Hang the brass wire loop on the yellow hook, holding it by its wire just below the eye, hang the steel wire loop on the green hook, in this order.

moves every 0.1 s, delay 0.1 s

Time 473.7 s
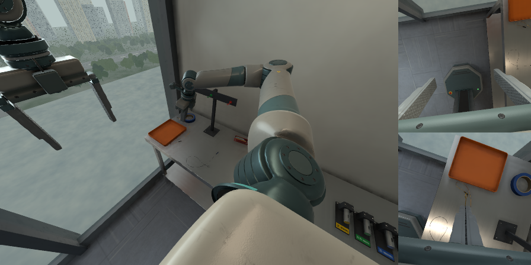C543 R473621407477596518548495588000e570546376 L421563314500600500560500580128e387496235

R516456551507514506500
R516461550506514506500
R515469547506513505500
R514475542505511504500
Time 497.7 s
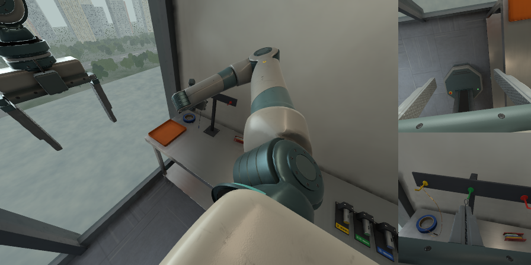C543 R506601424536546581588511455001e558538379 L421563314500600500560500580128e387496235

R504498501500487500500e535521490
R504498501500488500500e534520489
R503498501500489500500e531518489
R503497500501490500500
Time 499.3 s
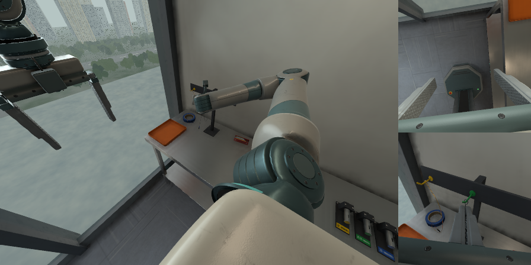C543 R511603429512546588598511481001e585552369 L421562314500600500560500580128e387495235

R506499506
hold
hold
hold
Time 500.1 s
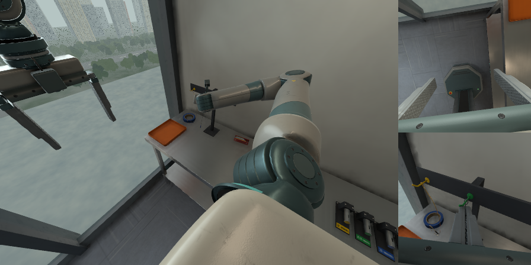C543 R512604431512546588598511481001e587553368 L421562314500600500560500580128e387495235

hold
hold
hold
hold
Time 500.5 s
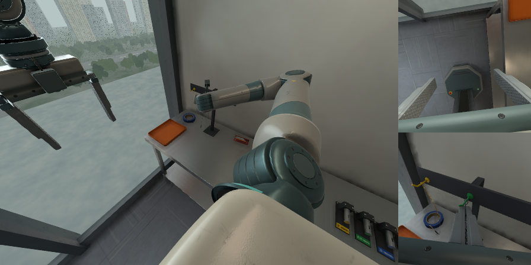C543 R512604431512546588598511481001e587553368 L421562314500600500560500580128e387495235

hold
hold
hold
R500498499500500500523
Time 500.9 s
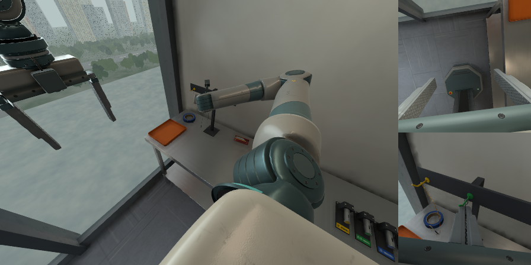C543 R512604431512546588598511481001e587553368 L421562314500600500560500580128e387495235

hold
hold
R500498498
R500498496
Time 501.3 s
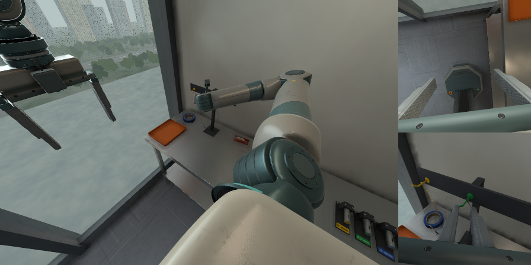C543 R512604431512546588598511481024e587553368 L421562314500600500560500580128e387495235

R497496489
R492493479
R486488465
R482485454
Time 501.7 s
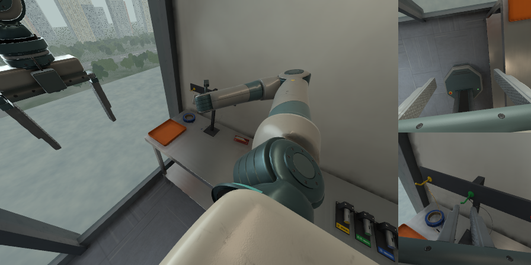C543 R511602427512546588598511481024e586552368 L421562314500600500560500580128e387495235

R480483448
R480484449
R484486457
R488490468
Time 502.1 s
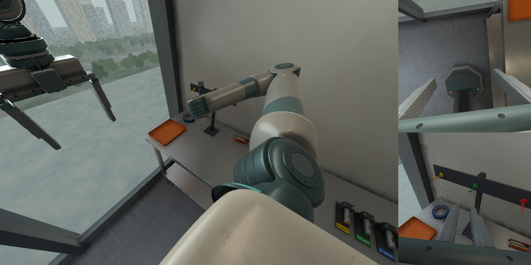C543 R504597411511546588598511482024e577548373 L421562314500600500560500580128e387495235

R493493481
hold
R500498496
hold
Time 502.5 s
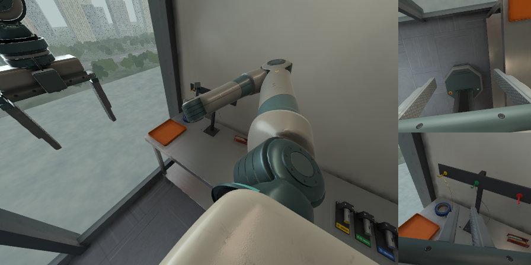C543 R502595405512546588598511481024e570546376 L421562314500600500560500580128e387495235

hold
hold
hold
hold
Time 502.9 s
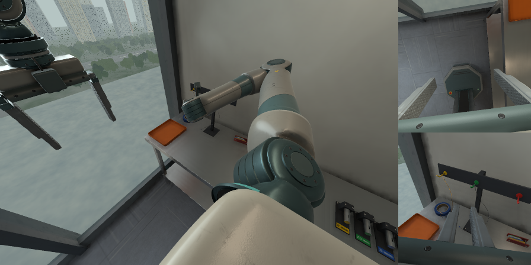C543 R502595405512546588598511481024e570546376 L421562314500600500560500580128e387495235

hold
hold
hold
hold
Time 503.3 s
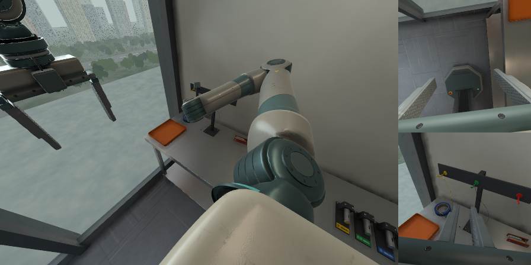C543 R502595405512546588598511481024e570546376 L421562314500600500560500580128e387495235

hold
hold
hold
hold
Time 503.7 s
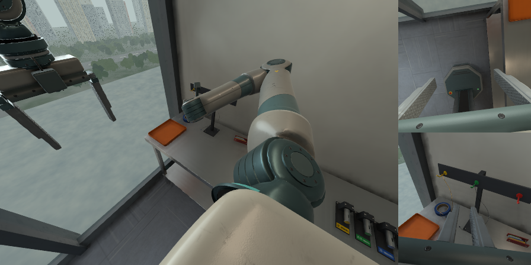C543 R502595405512546588598511481024e570546376 L421562314500600500560500580128e387495235

hold
hold
hold
hold
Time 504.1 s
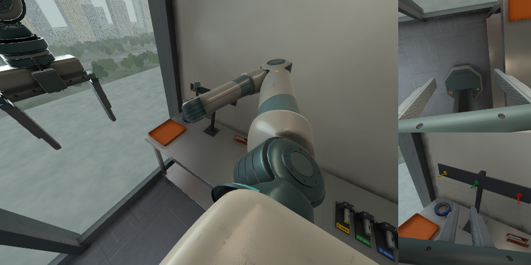C543 R502595405512546588598511481024e570546376 L421562314500600500560500580128e387495235

done
